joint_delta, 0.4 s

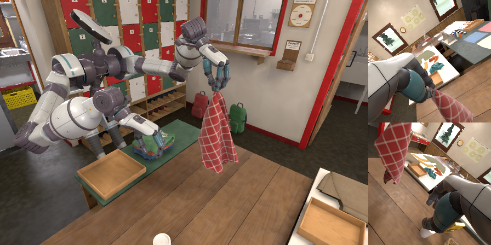R joints 89 43 -40 92 59 -78 13, 869 -251 394, 13 5 -99, 93 34 13, 38, tips 22 29 153, 30 87 155, 5 87 154. L joints 114 12 -45 65 37 -90 31, 964 32 605, 17 -1 -98, -98 5 -17, 0, tips 21 -48 153, 29 -65 155, 6 -60 154. Torso joints 465. Base. Camera 1380 -661 902, -56 66 -51, 76 65 2

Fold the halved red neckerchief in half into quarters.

R500500500499500500500501t500500500i500500500m500500500 L500500500500500501500500t502485495i500512496m500504498 B500500500
